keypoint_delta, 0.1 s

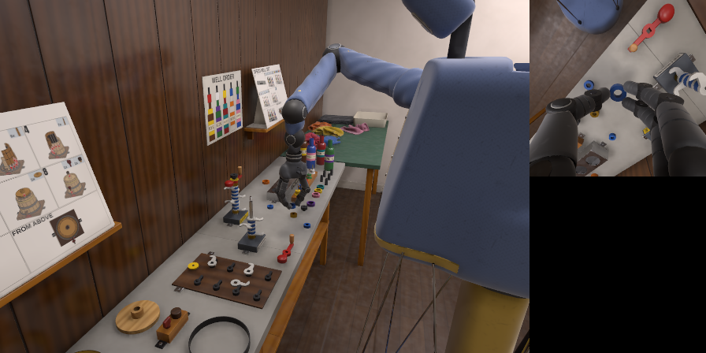R 102 587 1225, -2 100 0, -94 -2 -34, 20, tips 0 -24 176, 15 19 178, -15 18 178. Base. Camera 736, 0 36 93, 100 1 0

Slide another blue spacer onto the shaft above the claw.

R455451486488500496516501506t500505499i500497499m500498499
